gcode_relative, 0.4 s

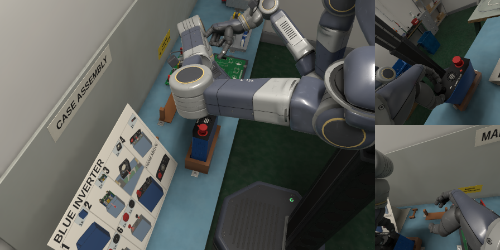R 411 -232 253, 20 74 -64, 97 -26 0, 50, tips 15 14 124, 24 79 125, 6 80 125, -10 40 66, -21 39 60. L 361 -50 202, 0 1 -100, 88 -47 0, 31, tips 15 -24 124, 24 -70 125, 6 -70 125, -10 -41 62, -21 -40 56. Base. Camera 253 622 950, 16 -59 -79, -96 -29 2

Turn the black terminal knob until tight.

T1 G91 G1 X0.2 Y0.4 Z0.0 A0.0 B0.0 C0.0 S49.8
T2 G91 G1 X-0.5 Y0.9 Z0.3 A-0.2 B0.1 C44.4 S32.0
T2 M100 (ring) 0.1 0.0 3.0
T2 M100 (little) 0.1 0.6 2.1
